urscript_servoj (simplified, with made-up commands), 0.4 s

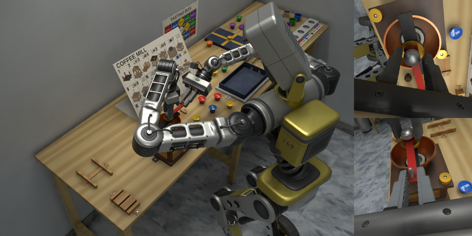R joints 88 10 -95 90 -41 31 -58, 364 206 191, -25 88 -41, 96 27 0, 14. L joints 113 74 -95 123 -75 101 129, 339 299 207, 0 -1 -100, 98 -19 0, 32. Torso joints 323. Base. Camera -490 832 1140, 59 -41 -70, -57 -82 0
right: servoj([1.5389, 0.1775, -1.6654, 1.5702, -0.7151, 0.5405, -1.0046])
right: rq_move(223)
left: servoj([1.9746, 1.2923, -1.6557, 2.1406, -1.3047, 1.7612, 2.2457])
left: rq_move(180)
set_torso([0.323])
set_base([0.000, 0.000, 0.0000])

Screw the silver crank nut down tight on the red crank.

right: rq_move(227)
left: servoj([1.9644, 1.2911, -1.6448, 2.1389, -1.3054, 1.7649, 2.8863])
left: rq_move(245)
set_base([0.000, 0.000, -0.0001])
